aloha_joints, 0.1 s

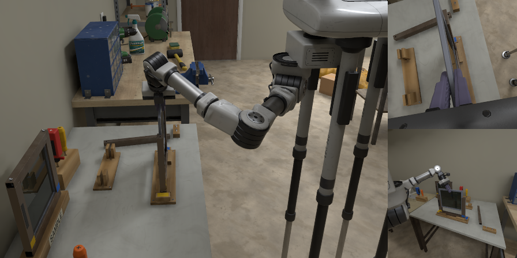R joints -63 87 69 107 66 89 42, 698 -19 299, 0 -50 -86, -100 0 0, 8. Torso joints 671. Base. Camera 630 1258 852, -4 -89 -45, -100 5 -1
[-1.093, 1.512, 1.208, 1.876, 1.153, 1.546, 0.727, 0.08, 0.671, 0.000, 0.000, 0.000]

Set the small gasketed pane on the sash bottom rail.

[-1.114, 1.461, 1.266, 1.904, 1.208, 1.514, 0.747, 0.01, 0.671, 0.000, 0.000, 0.000]
